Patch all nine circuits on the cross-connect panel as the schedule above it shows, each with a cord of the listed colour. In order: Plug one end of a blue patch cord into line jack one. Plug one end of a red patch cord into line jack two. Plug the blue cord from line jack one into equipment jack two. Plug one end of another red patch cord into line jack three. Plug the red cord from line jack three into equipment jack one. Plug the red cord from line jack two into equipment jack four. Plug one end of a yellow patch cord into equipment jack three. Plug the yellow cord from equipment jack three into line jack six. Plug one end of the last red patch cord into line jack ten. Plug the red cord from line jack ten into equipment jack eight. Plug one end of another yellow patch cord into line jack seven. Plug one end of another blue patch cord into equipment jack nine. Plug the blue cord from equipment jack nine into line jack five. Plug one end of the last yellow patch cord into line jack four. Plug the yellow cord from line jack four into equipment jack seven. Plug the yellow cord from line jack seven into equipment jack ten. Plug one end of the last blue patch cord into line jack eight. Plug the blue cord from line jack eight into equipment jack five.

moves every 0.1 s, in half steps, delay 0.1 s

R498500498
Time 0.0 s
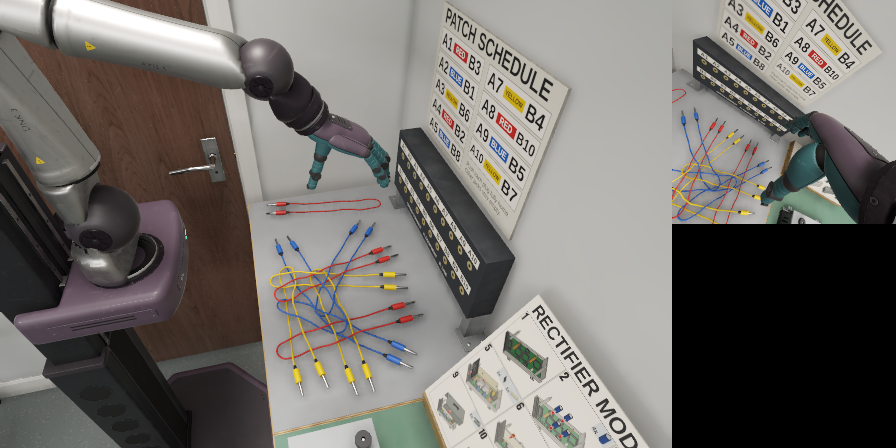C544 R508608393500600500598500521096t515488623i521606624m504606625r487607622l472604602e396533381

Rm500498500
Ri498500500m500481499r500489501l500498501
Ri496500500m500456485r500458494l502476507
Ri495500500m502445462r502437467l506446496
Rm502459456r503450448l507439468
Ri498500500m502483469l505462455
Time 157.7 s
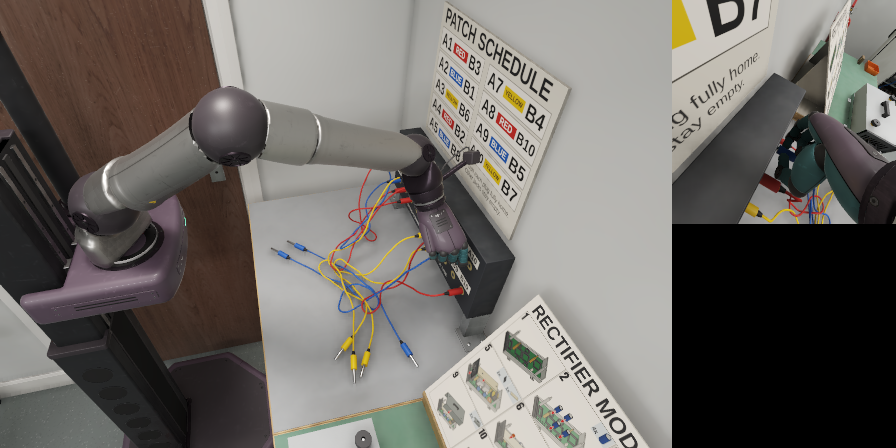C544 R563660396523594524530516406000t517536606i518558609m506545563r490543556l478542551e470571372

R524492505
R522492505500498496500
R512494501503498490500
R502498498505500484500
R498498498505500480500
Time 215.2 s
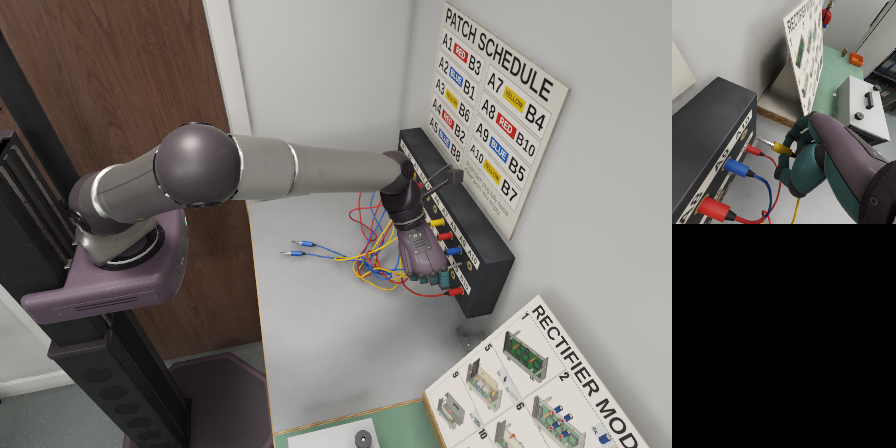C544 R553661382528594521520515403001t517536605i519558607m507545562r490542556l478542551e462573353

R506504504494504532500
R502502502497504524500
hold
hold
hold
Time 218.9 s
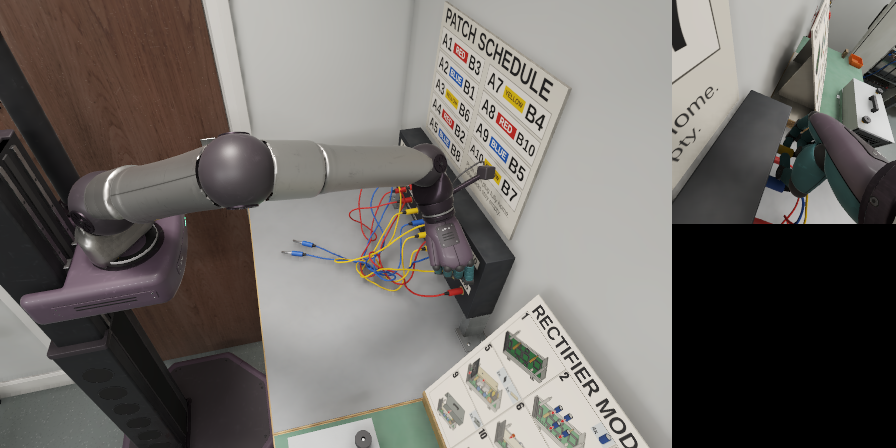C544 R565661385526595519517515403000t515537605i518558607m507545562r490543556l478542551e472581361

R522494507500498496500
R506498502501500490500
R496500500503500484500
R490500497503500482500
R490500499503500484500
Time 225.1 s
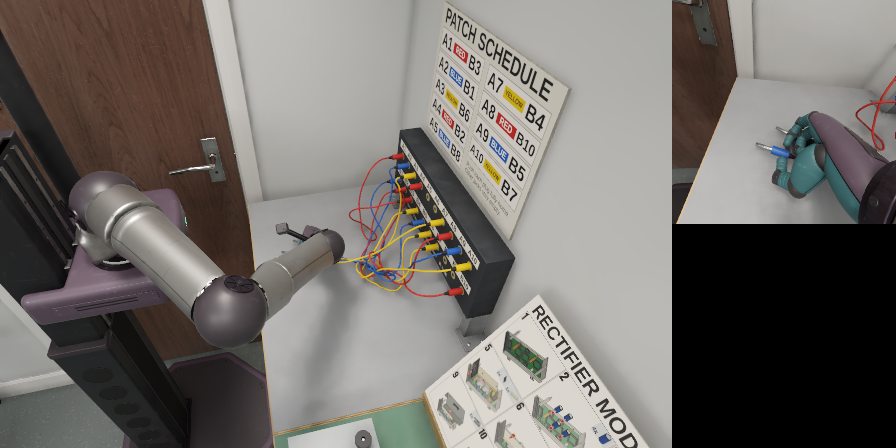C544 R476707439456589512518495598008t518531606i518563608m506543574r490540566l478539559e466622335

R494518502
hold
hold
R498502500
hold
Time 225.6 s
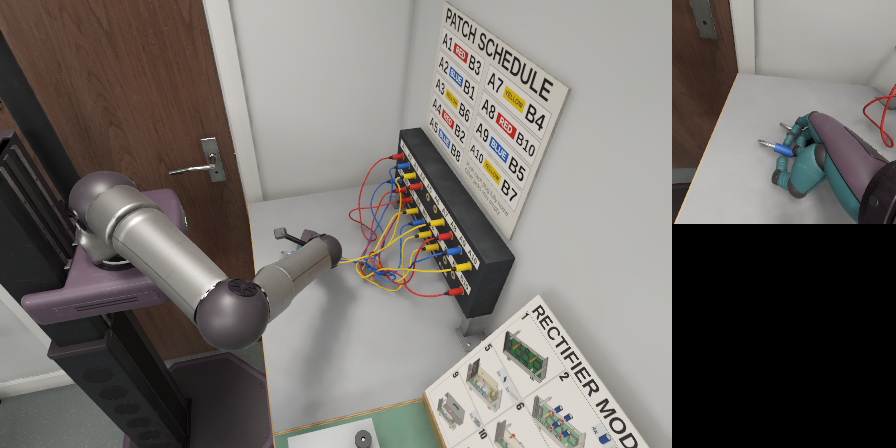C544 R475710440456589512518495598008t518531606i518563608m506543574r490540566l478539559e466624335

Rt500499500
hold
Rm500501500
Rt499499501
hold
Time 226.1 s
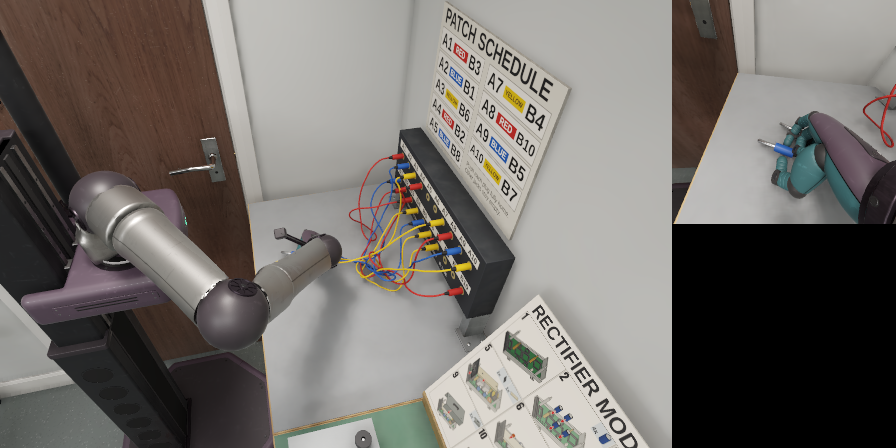C544 R475710440456589512518495598008t518530606i518563608m506543574r490540566l478539559e466624335

hold
Rm500500501
hold
hold
Rt499504501i500495500
Rt500504501
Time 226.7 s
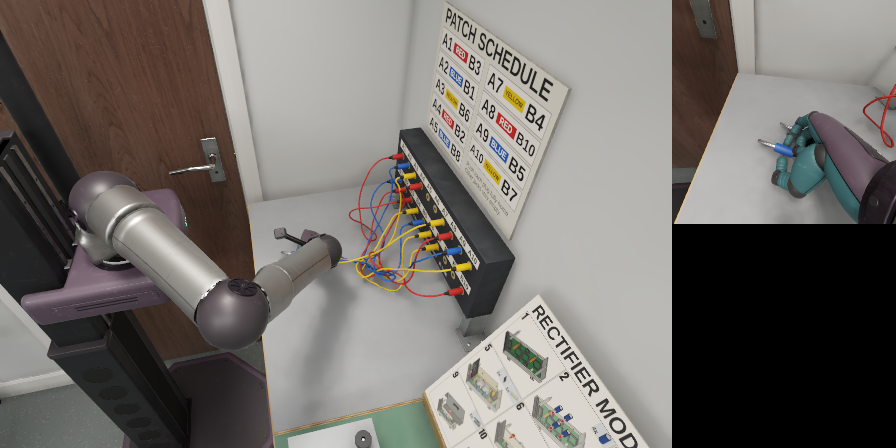C544 R475710440456589512518495598008t518530606i518563608m506544574r490540566l478539559e466624335

Rt500504500i501494499
Rt500503500i501494500
Rt500501499i501497499
Rt500507496i501492495m500500497r500501498l500500498
Rt501514492i503487491r500500497
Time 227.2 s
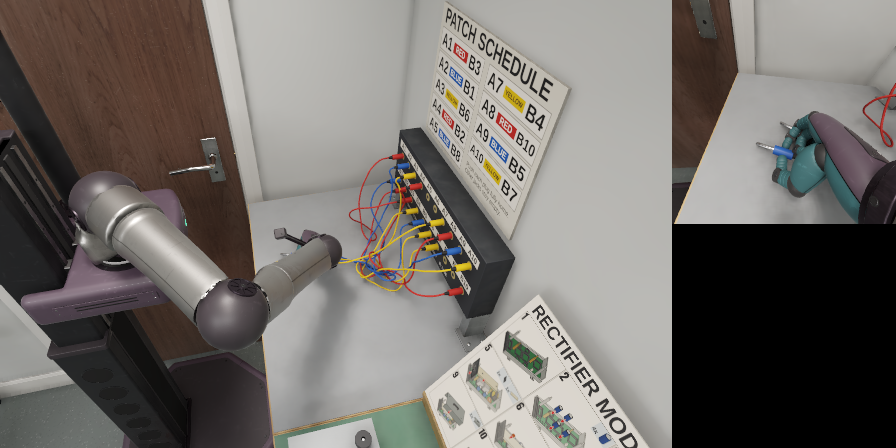C544 R475710440456589512518495598003t518532607i519558609m506544575r490540566l478539559e466624335

Rt501516492i503486491m500500497l501500497
R500490498t501513494i503488494m500500497r500500497
R500468492t500508497i501492497m500500497r500500497l501501498
R501448488t500507497i501493497m500500497r500500497l501501498
R501438486500496500500m500500497r500500497l500500498
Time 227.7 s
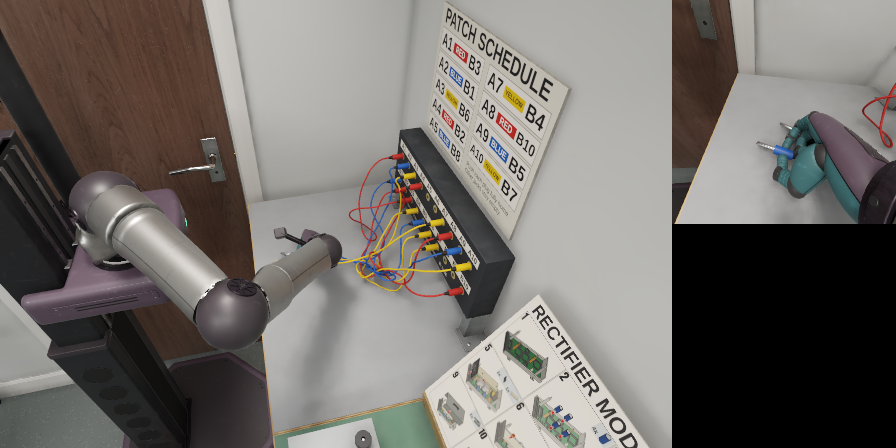C544 R476709439456589512518495598002t518534606i518557608m506544570r490540561l479540556e466623335

R501440486500488500500m500500497l500500498
R507448484498474500500m500500497r500501497l500500498
R511456479498458500500
R516460473496442500500m500500497l500501498
R518462469496432500500m500501498r499501499
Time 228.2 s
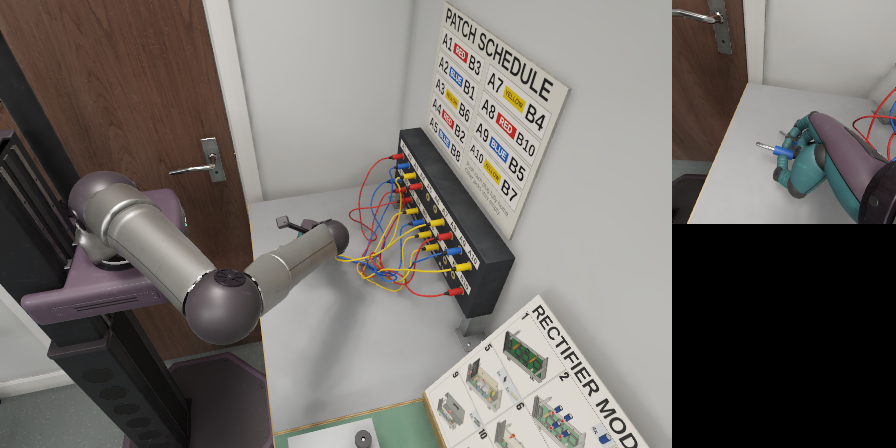C544 R477698436455589506506496600002t518534606i518557608m506544565r491541557l479540552e465616334

R520466467496426500500t501509496i502491495m500501498
R520470467496424500500t501511495i502489494r499501499
R520474469494422500500t501512493i502488492r500502499e550496573
R518476469494422500500t502514492i503487491e546494573
R518478469494422498500t502516491i502485490e542492573
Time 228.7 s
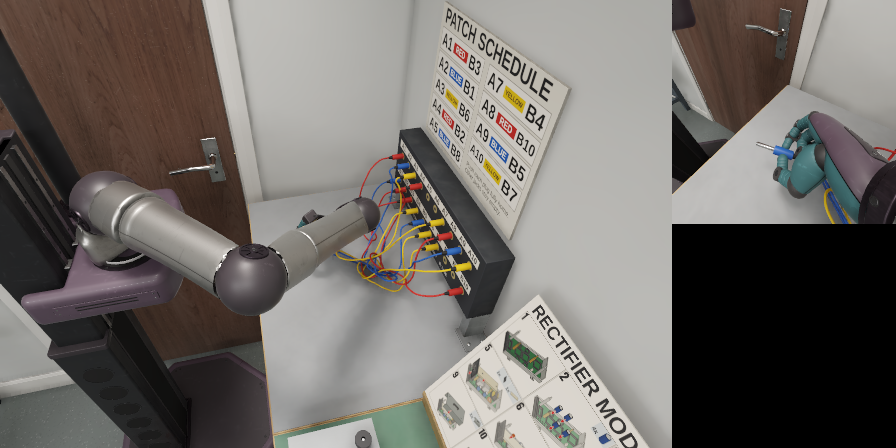C544 R481691428459589481455498589002t518534606i520557608m506545563r490542556l478541551e474615345

R518480469496422498500t503517490
R518480469496422496500i502485491
R518482469496422496500
R516482469496422496500
R516484471496422496500
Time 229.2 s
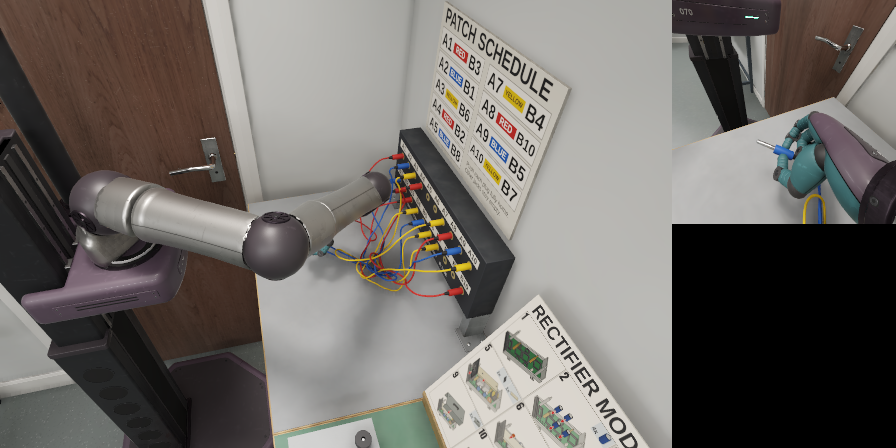C544 R486687421478589461414502552002t518534606i519557608m506545563r490543556l478541551e480612359

R516484471498424496500e513452555
R516484471498424496500t502514492i503487492l500501500e507428558
R516482469498424494500t502511494i502490494e499412556
R514482467500422494500t501507497i501493497e491410550
R516484467500422496500
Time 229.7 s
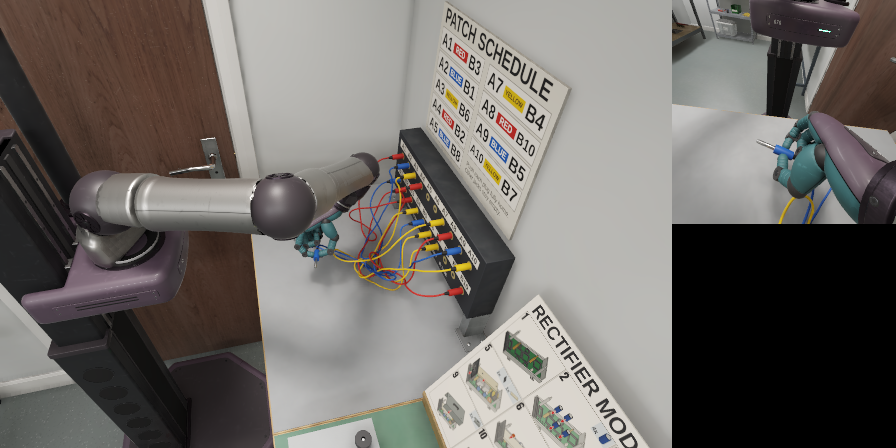C544 R491684415505589455400505498002t518534606i519557608m506545563r490543556l478542551e482601370

R516484467500422496500
R516482469500424496500
R516482473502424496500
R516480473502424496500
R518480475502422496500e475460475
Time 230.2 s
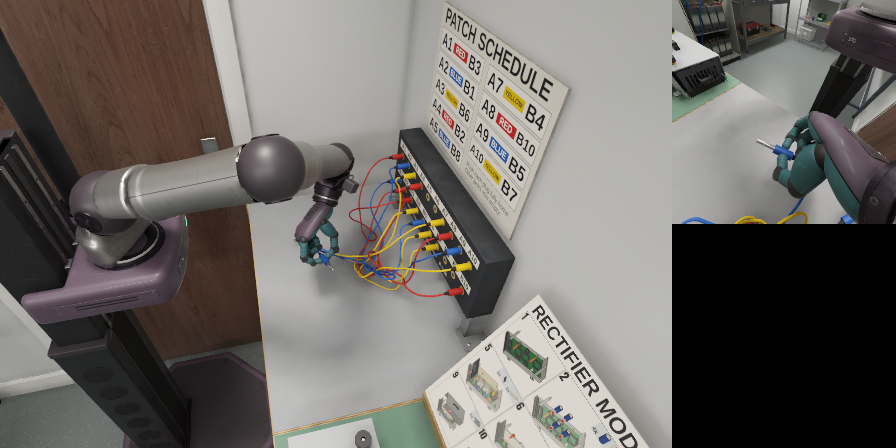C544 R496681409531589466417509446002t518534606i518557608m506545563r490543556l478542551e479588373

R518478475502422496500
R519480475504422498500
R521480475504424498500
R524480473504424498500
R528480474504424498500e446458439
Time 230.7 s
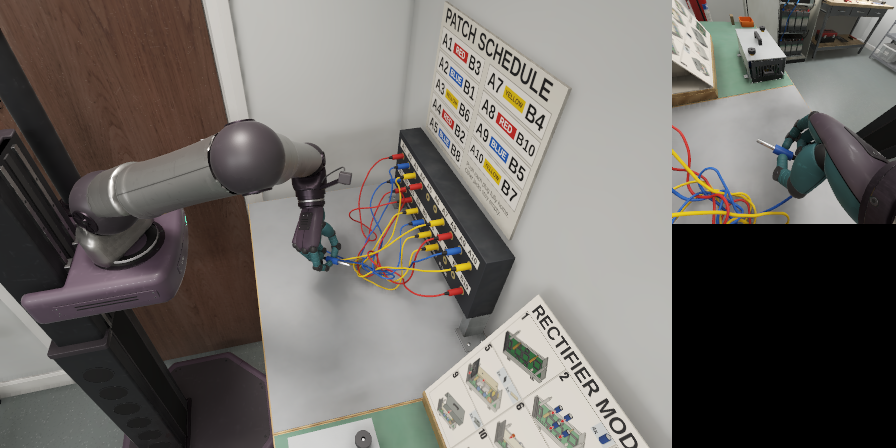C544 R501677405545589491459512410002t518534606i518557608m506545563r490543556l478542551e473579366

R529482476504426498500e444464435
R533486480504432498500t501509495i502491495e446472439
R533490486504442500500t501511494i502490493e453480449
R535494492502456500500t501512493i502488492e466490462
R544502499502470500500t502514493i503487492
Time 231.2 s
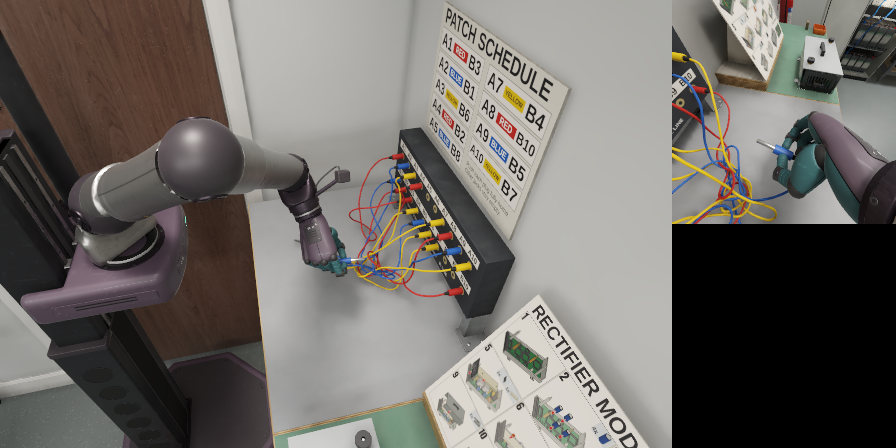C544 R508674401544588517508515401002t518534606i518557608m506545563r490543556l478542551e462571354

R562508508t501510495i500490494
R587514515t502507496i497493495
R613516523i501493496e551546525
R627518522t501508496e554554529
R629520514t501510495i502491495e551558525
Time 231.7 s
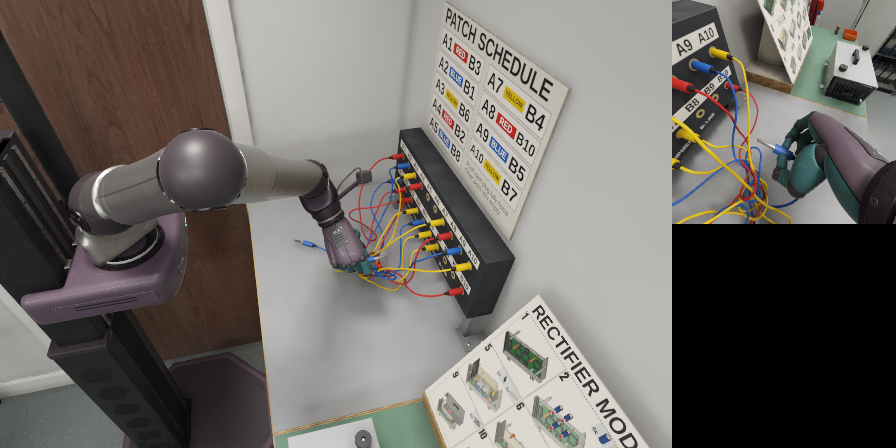C544 R523676403541588523521516404002t519534606i519557608m506545563r490543556l478542551e464575353

R616522501t501512494i502489494
R597522492500500498500t501513493i502488492
R569518486t500516492i502485491
R539510490t501517491i503483490
Rt500513493i501486492
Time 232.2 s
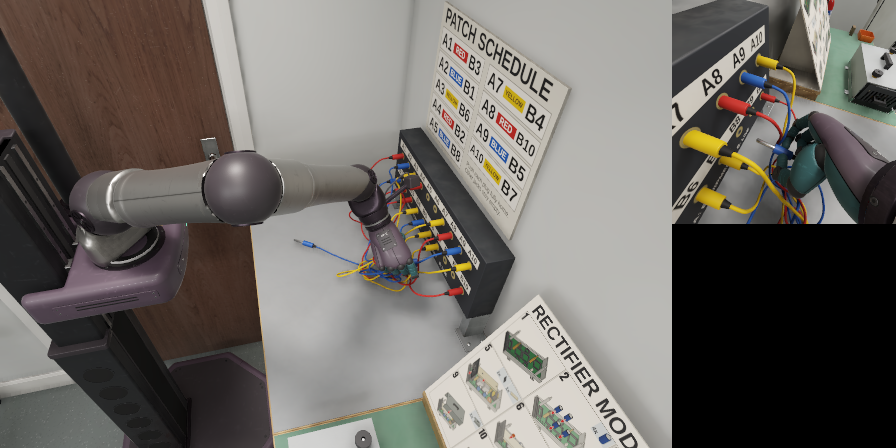C544 R546680404541588523521516404002t519534606i520557608m506545563r490543556l478542551e473586358

Rt501509496i501490495m500500499l500500499
Ri501491495
hold
Rm500500501
R500498498
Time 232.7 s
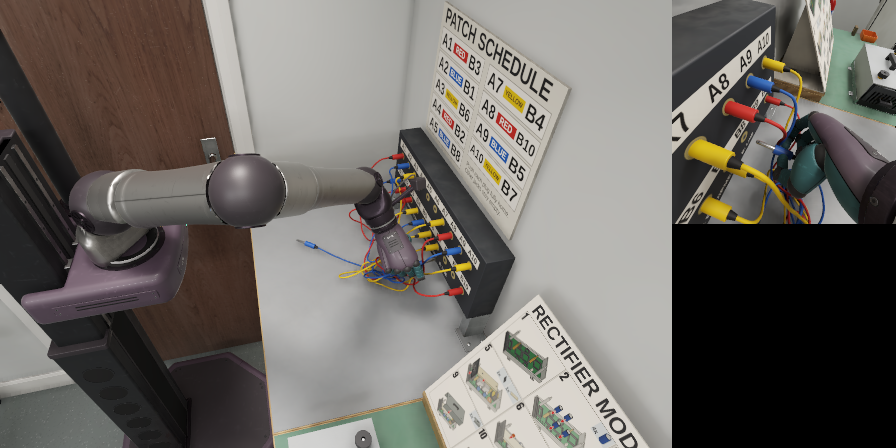C544 R548681404541588523521516404002t518534607i519557609m506545562r490543556l478542550e473587358

R506498500500500504500
R514500501498500508500
R522500503497500512500
R524500503497498512500
R522500503
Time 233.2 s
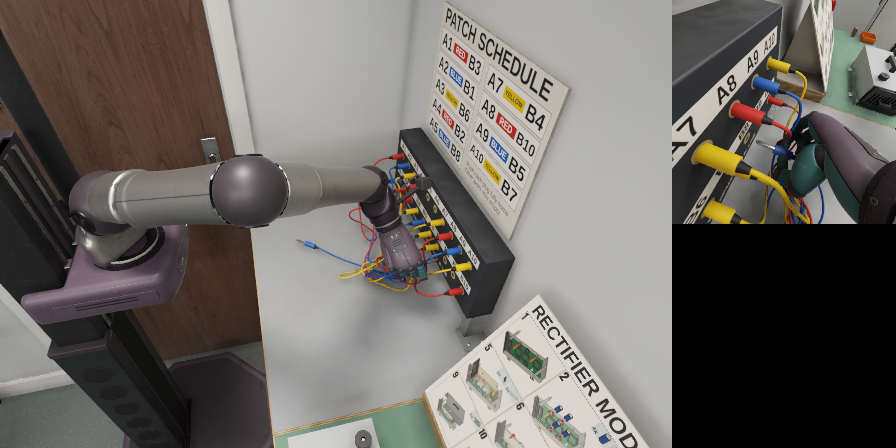C544 R550681404538590522520515403002t518534607i519557609m506545563r490543556l478542550e474588359

R516498503
R512498501
R510498501
R508498502i501490494l501500501
R508496502t501511494i502489493
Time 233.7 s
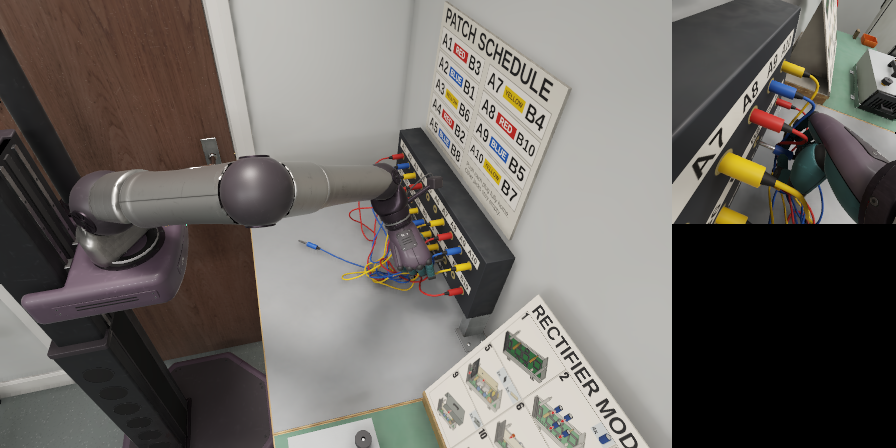C544 R554681405535591522521516403002t518534607i519557609m506545563r490543556l478542550e476589361

R510496503500502494500t502513493i503487492
R512494503503502490500t502515492i502486491
R516492507503502490500t504516491i501484489
R518492505t504518490i503483488
R518494505500500496500t505517490
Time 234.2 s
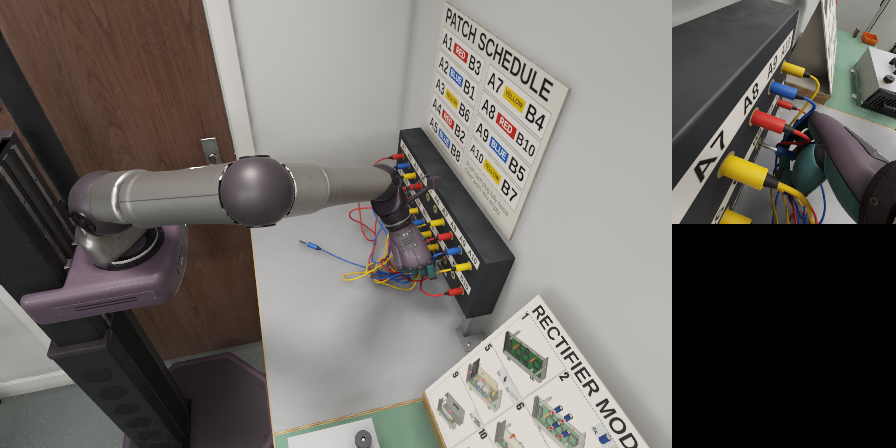C544 R555681405538590522520516403001t515535606i519557609m506545563r490544556l478542551e476590362

hold
hold
R506494502
hold
hold
R496494500
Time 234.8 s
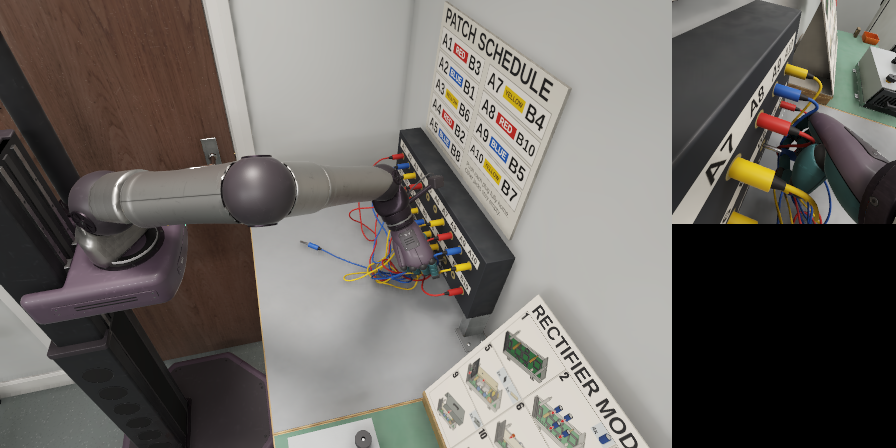C544 R556681405540589522520515403001t515535606i519557609m506545563r490544556l478542551e477590363

R486494497
R476494495
R470496494
R466498494
R468498494t503513493i502486492
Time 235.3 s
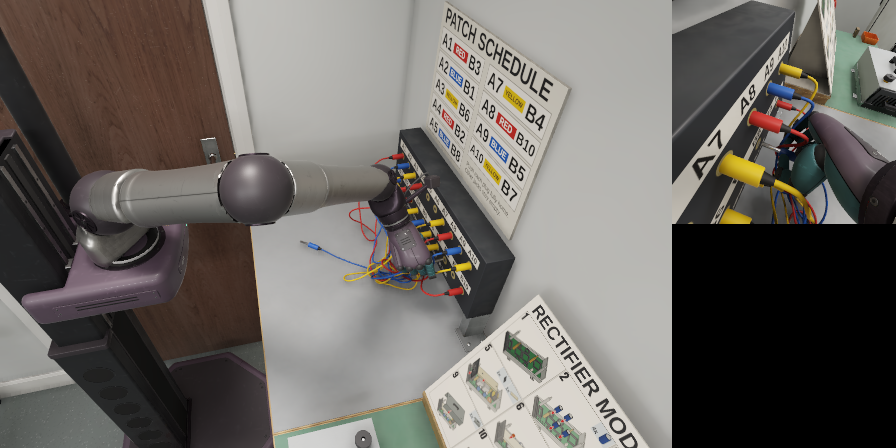C544 R554681405540589522520515403001t516535606i519557609m506545563r490544556l478542551e476588361

R476498495t502509496i501490495m500500499
Rt502508496i501491495
hold
Rt502509496
hold
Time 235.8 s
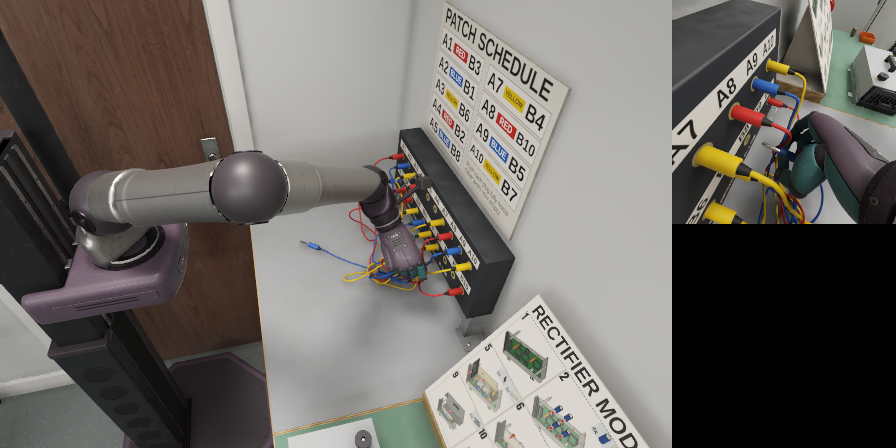C544 R550681404540589522520515403002t517534606i518557609m506545562r490544556l478542551e474587360

hold
R504502500499500510500
R510506501497500518500
R516508503494502526500
R516508503494502528500
hold
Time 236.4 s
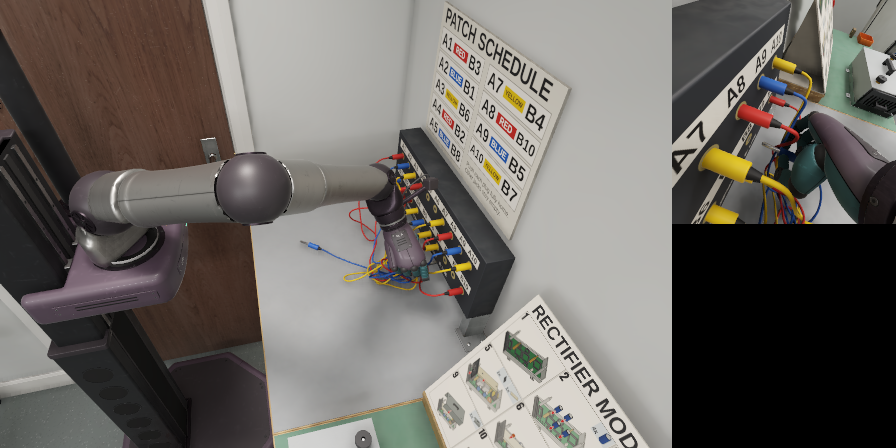C544 R551682404533592521518515403002t517534606i519557609m506545562r490544556l478542551e476588361

R504502502
hold
hold
hold
R506494500500494498500
R514488501500490496500
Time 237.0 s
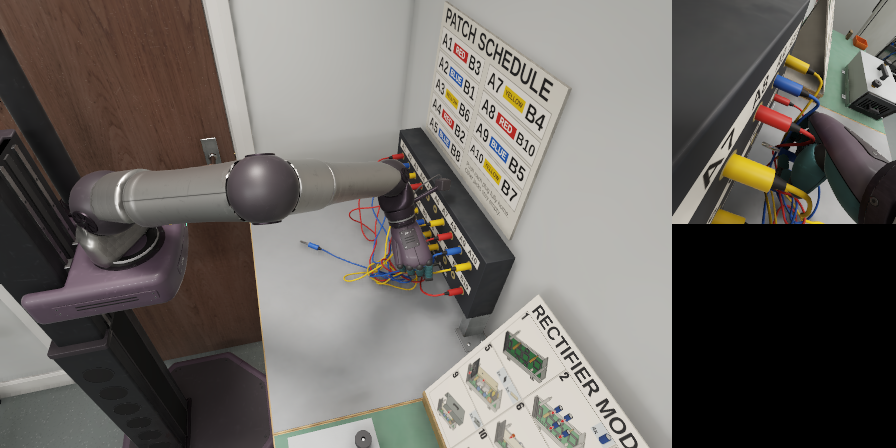C544 R552683404525595519517515403002t517534606i519557609m506545562r490544556l478542551e477591364

R516488501500490496500
R516490501500494496500
R514494503t502511495i502489494m500500501
R512496503t502512494i502488493
R510496501t503514493i503486491
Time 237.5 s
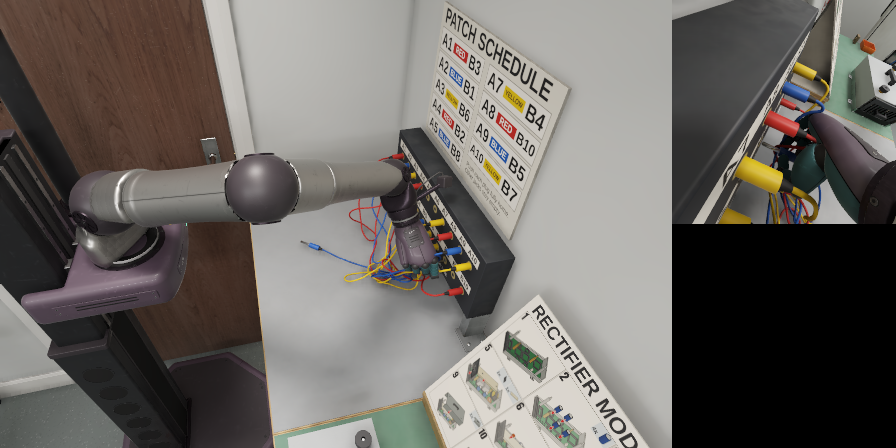C544 R555681405527594521522515404002t516534606i518557609m506545562r490544556l478542551e477590364

R510494501500500500500t503516492i503485490
R508494500502500494500t503517491i503483489e500504496
R508494500503502486500t503518490i503483488e498502492
R506494498503502480500
R504496500503502480500
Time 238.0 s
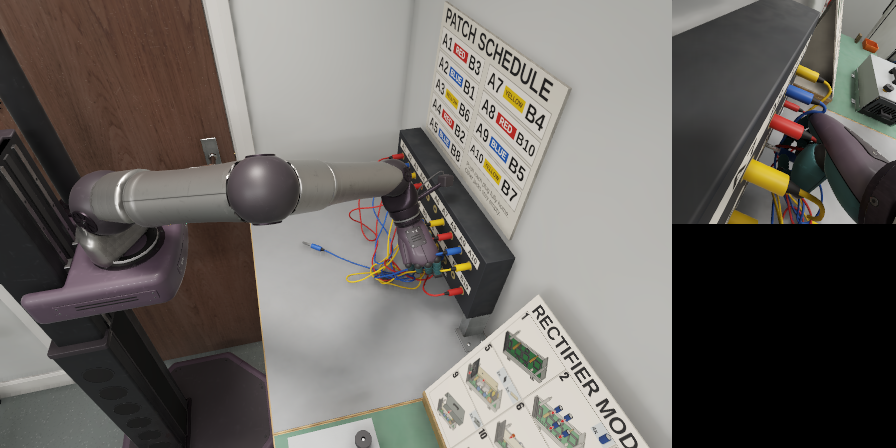C544 R557681406531593522522515404001t516535606i519557609m506545563r490544556l478542551e478591364

R506496500503502486500
R510496503
hold
R510496501
hold
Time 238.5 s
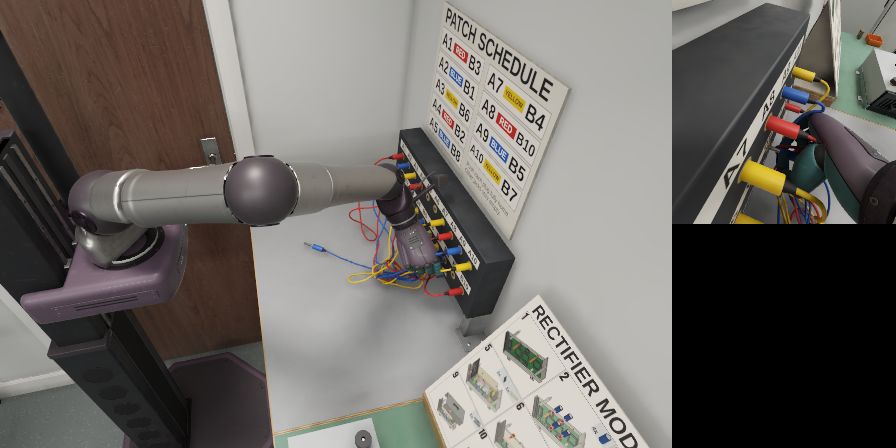C544 R558681406539589523521515403001t516535606i519557609m506545563r490544556l478542551e477591363

R506496500
hold
hold
R500496500
R496496498t503514492i503486490m500500502r500499501l500499501
R490496497t502506497i501495496m500499506r500496504l500500503
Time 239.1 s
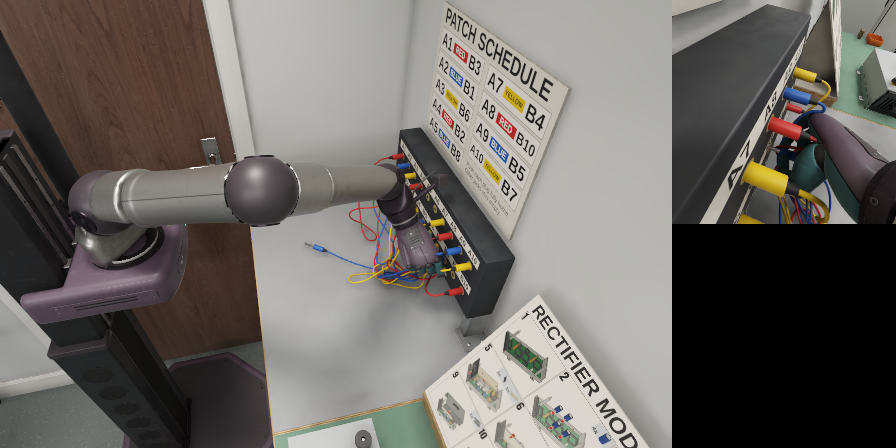C544 R559681406540589523521515404001t516535606i519557609m506545563r490544556l478542551e477591363

R484498495t502498500i500504499m500497509r500497508l501497505
R476498495t501497500i500506499m500499508r500499505l501498505
R470498492t500496500i499506499r500500503l500499503
R476496495i499505500m500501503r500500502l500500502
R486498497t500499500i499502500r500500502l500500502
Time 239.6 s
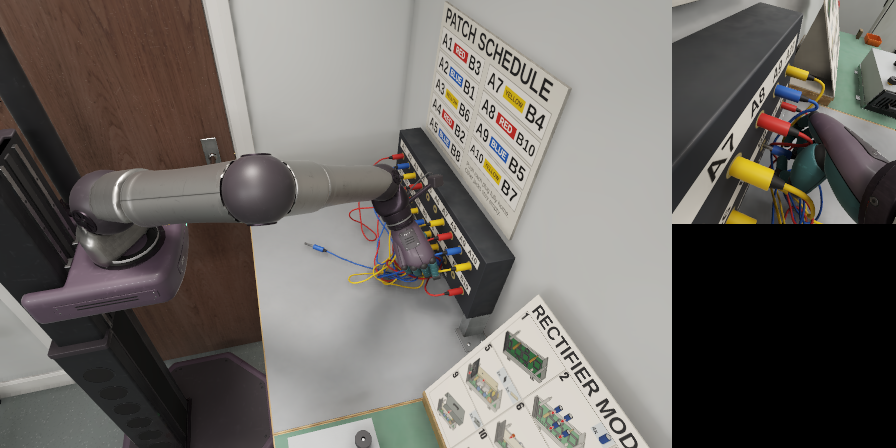C544 R556681405540589523522515404007t518531606i518563607m506543573r490540563l478540557e476589362

Ri500499500r500500502
Rt500501500r500500502l500500502
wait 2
Rt500504500i501495500
hold
Ri500495500
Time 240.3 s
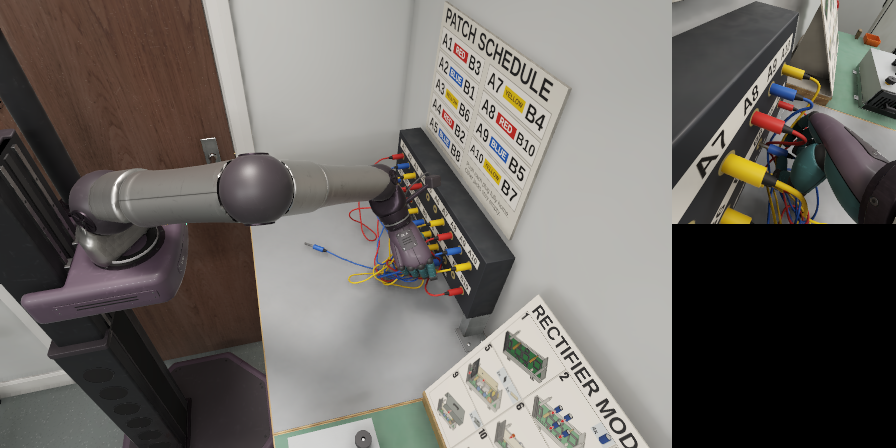C544 R555681405539589523522515404006t518532606i518562608m506543574r490540566l478540559e476589361

Rt500497500i500495500
Rt500501499i500497499
Rt501509495i502492495m500500497r500500498l501500498
Rt502517491i503487491r500500497
Rt502518490i503485490m500500497r500500497l501500497
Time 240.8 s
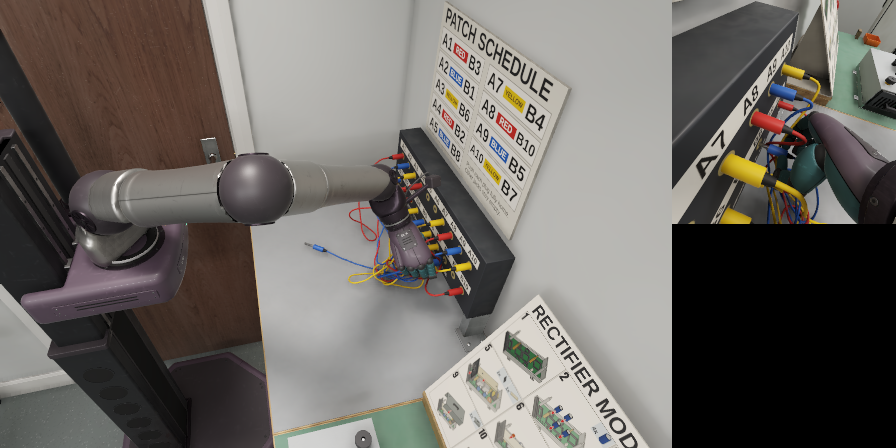C544 R555681405539589523522515404002t518533606i519557608m506544574r490540566l479540559e476589361

R490498497t501514493i502488493m500500497r500500497
R478498495t501509496i502492496m500500497r500500497l501500498
R460498496m500500497r500500497l500500498
R444494499t500510494i500490494m500500497r500500497l500500498
R434490504t500509495i500491495m500500497l500500498
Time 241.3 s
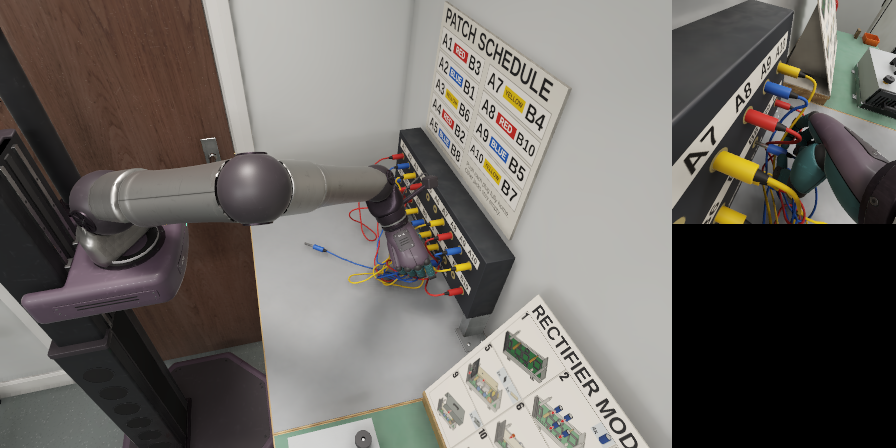C544 R552681404539589523522515404002t518534607i520557608m507544568r490540561l479540555e475587360

R431488510m500500497r500501497l500501498e481474487
R435490512m500500497l500501498e485480489
R443492509l500501498
R458494504500500500500m500501498r499501499
hold
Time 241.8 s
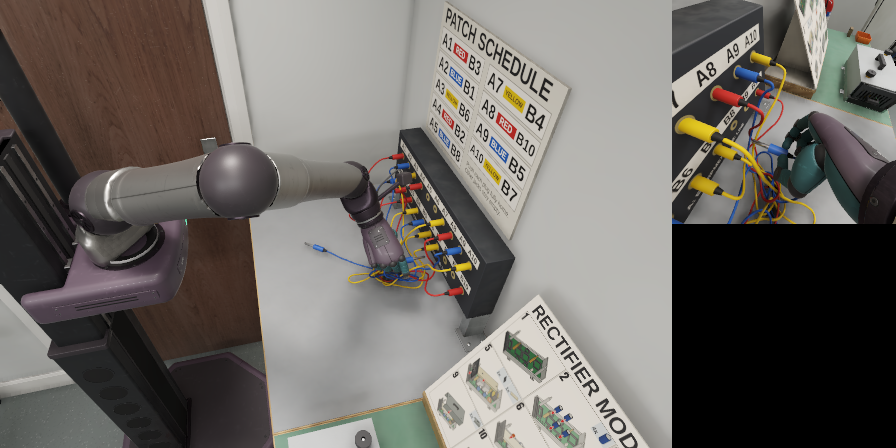C544 R539679406539589523522515404002t517534607i519557608m507544564r490541557l479541552e471582358

R488498501
Rr500501499l500501499
hold
R498498500
R500498500
R510498499
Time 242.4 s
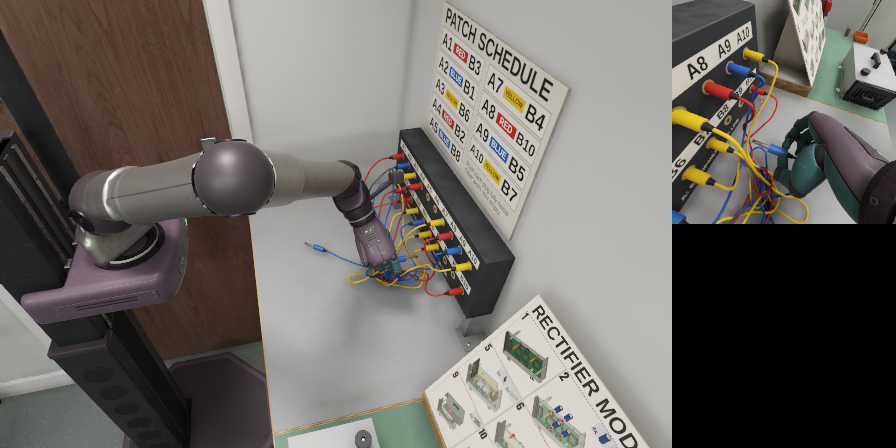C544 R536679406539589523522515404002t517534607i519557608m507545563r490542556l478542551e470581358

R522498499
R536500500
R546500501
R548500501
R544500499
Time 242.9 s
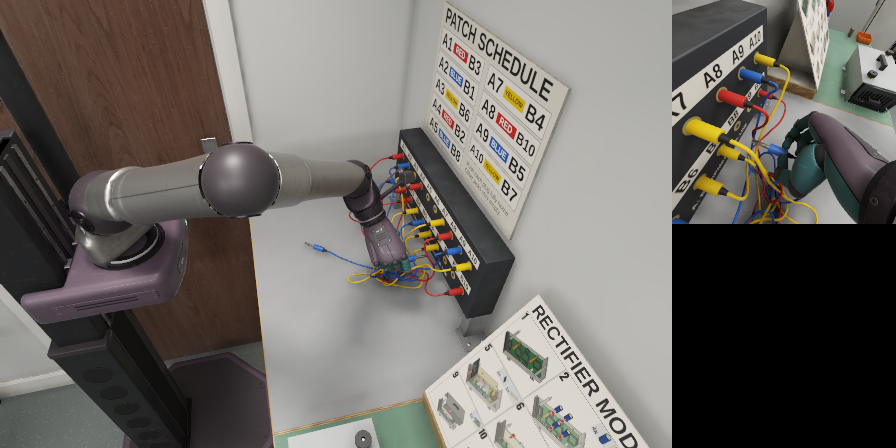C544 R543679406539589523522515404002t517534607i519557608m507545563r490542556l478542551e472583359

R535500492
R525500483
R518500471
R512502463
R508502458e489506475
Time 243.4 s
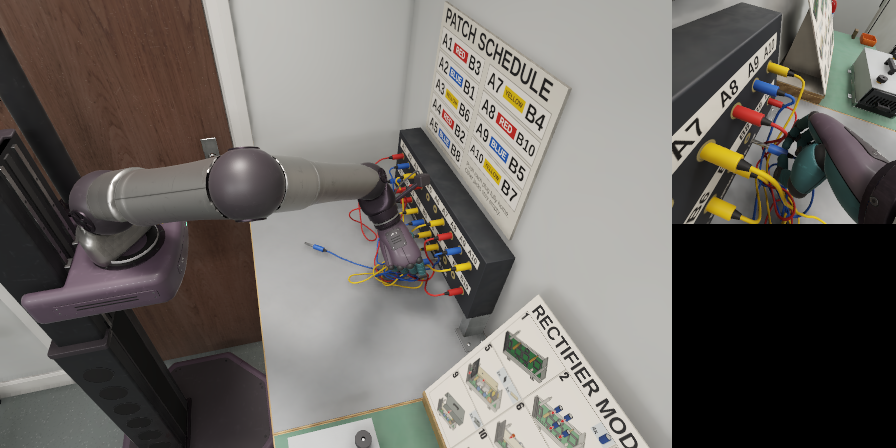C544 R549679404539589523522515404002t517534607i519557608m507545563r490542556l478542551e473585359

R506500460e489506475
R504500470
R501500482
R498500500
R495500516
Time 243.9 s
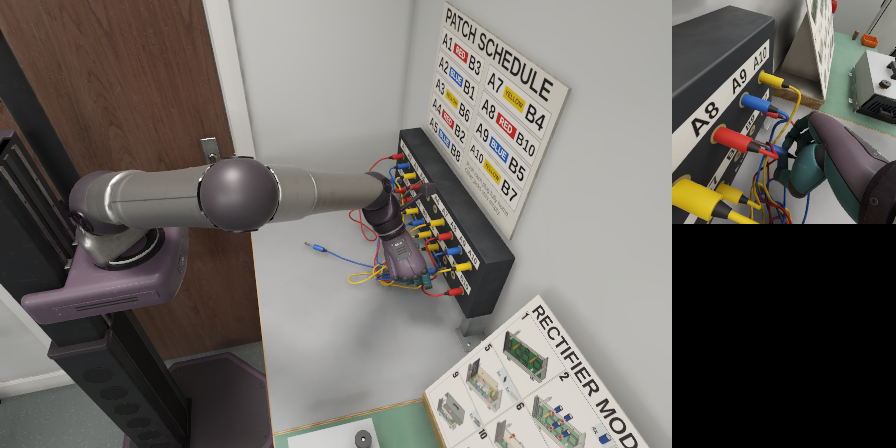C544 R551680397539589523522515404002t517534607i518557608m507545563r490542556l478542551e472586355

R492502528
R490502531
R490502529
R491500523
hold
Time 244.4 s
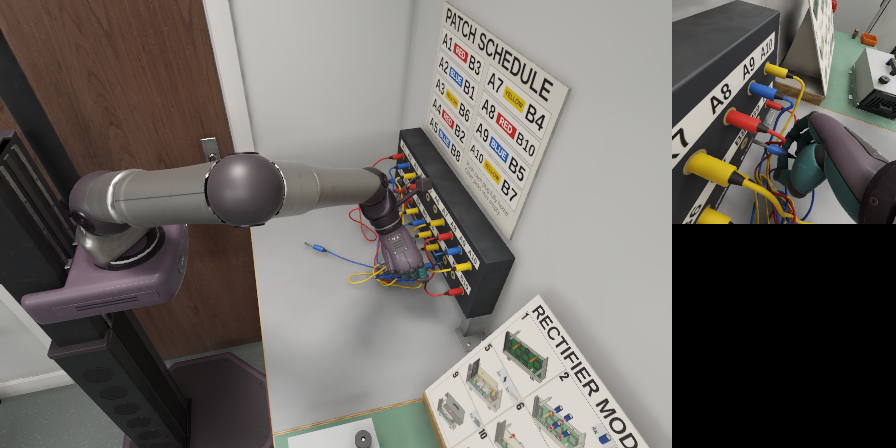C544 R550680403539589523522515404002t518534607i518557608m507545563r490542556l478542551e473586358

hold
R498498502
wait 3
R502500500500498500500
R506502500500498498500
R510502501
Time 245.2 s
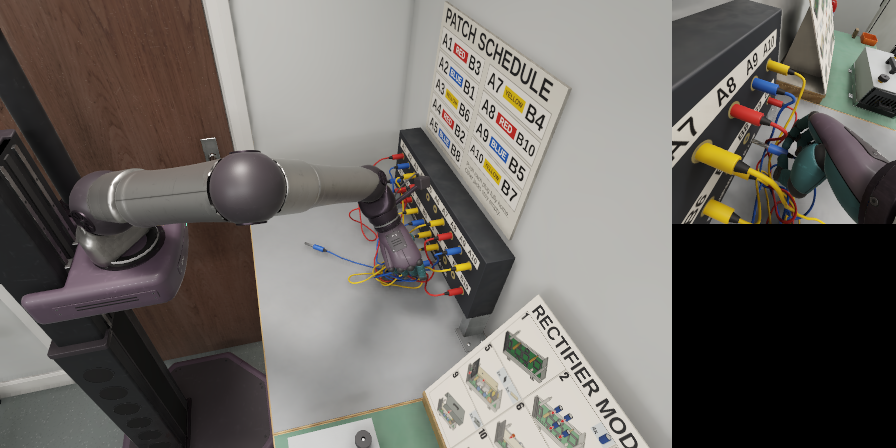C544 R549680404539589523522515404002t518534607i518557608m507545563r490542556l478542551e474586359

R512500503
R514498503
R514496505
R518496505
R522496505
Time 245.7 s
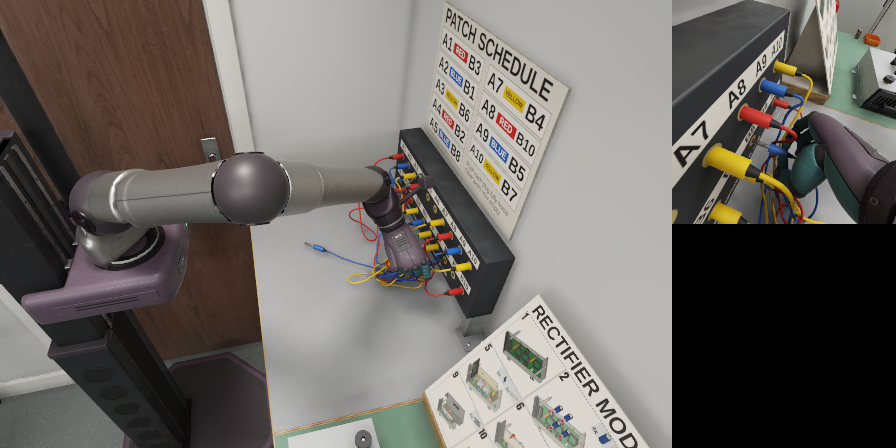C544 R552681404540589523523515404002t518534607i518557608m507545563r490542556l478542551e475587360

R516496503
hold
Rt501510495i502490494r500501500
Rt501512494i502488493
Rt502514493i503487492
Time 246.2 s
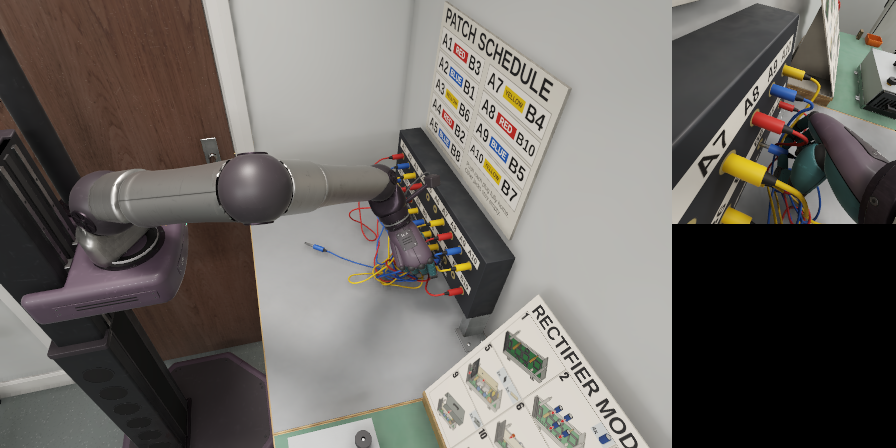C544 R555680405540589523523515404002t517534607i518557608m507545563r490543556l478542551e475588361

Rt501510495i502490495r500501499
R500498500t502513493i503487493
R504498500t502515492i503485491
R510498503
R518498505t503519489i504482488
R526498508500498500500t503521487i504480486
